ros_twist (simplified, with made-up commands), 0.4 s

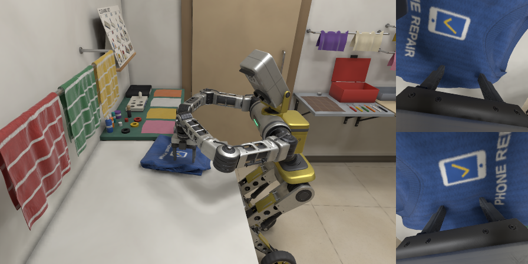R 464 -59 803, 0 0 -100, 98 -21 0, 79. L 468 107 835, 1 0 -100, -98 22 -1, 79. Base. Camera 472 1110 1526, -6 -88 -48, -100 5 2

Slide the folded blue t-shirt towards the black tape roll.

right_twist: {linear: {x: 0.000, y: 0.000, z: 0.000}, angular: {x: 0.00, y: 0.00, z: 0.00}}
right_gripper: {position: 0.079}
left_twist: {linear: {x: 0.000, y: 0.024, z: -0.046}, angular: {x: 0.00, y: 0.00, z: 0.02}}
left_gripper: {position: 0.079}
cmd_vel: {linear: {x: 0.000, y: 0.000}, angular: {z: 0.000}}
